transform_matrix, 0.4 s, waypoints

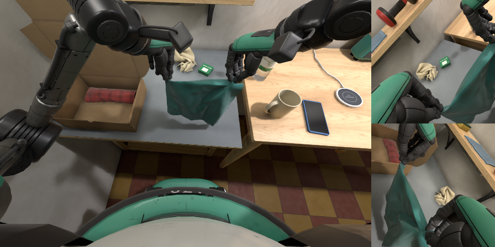R 407 -130 264, 0 0 -100, 78 63 0, 0, tips 16 42 122, 20 55 126, 5 40 122, -13 47 121, -28 49 109. L 420 52 264, 0 -1 -100, -93 38 -1, 0, tips 13 -43 125, 23 -48 125, 5 -51 126, -13 -47 122, -28 -49 110. Base. Head 0 55. Camera 129 0 543, 46 0 -89, 0 -100 0
right matrix: -0.629 0.777 0.003 0.407 0.777 0.629 0.003 -0.130 0.001 0.004 -1.000 0.264; gripper: 0.000; thumb: 0.016 0.042 0.122; index: 0.020 0.055 0.126; middle: 0.005 0.040 0.122; ring: -0.013 0.047 0.121; little: -0.028 0.049 0.109
left matrix: -0.377 -0.926 0.005 0.420 -0.926 0.377 -0.007 0.052 0.005 -0.007 -1.000 0.264; gripper: 0.000; thumb: 0.013 -0.043 0.125; index: 0.023 -0.048 0.125; middle: 0.005 -0.051 0.126; ring: -0.013 -0.047 0.122; little: -0.028 -0.049 0.110
base: 0.000 0.000 0.000
head: 0.001 0.959

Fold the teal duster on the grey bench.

right matrix: -0.411 0.912 0.002 0.402 0.912 0.411 -0.004 -0.130 -0.004 0.000 -1.000 0.260; thumb: 0.018 0.061 0.113; index: 0.020 0.040 0.119; middle: 0.005 0.040 0.121; little: -0.027 0.049 0.109
left matrix: -0.396 -0.918 0.006 0.414 -0.918 0.396 -0.005 0.054 0.003 -0.007 -1.000 0.259; thumb: 0.019 -0.073 0.111; index: 0.019 -0.033 0.118; middle: 0.005 -0.042 0.121; ring: -0.013 -0.048 0.122
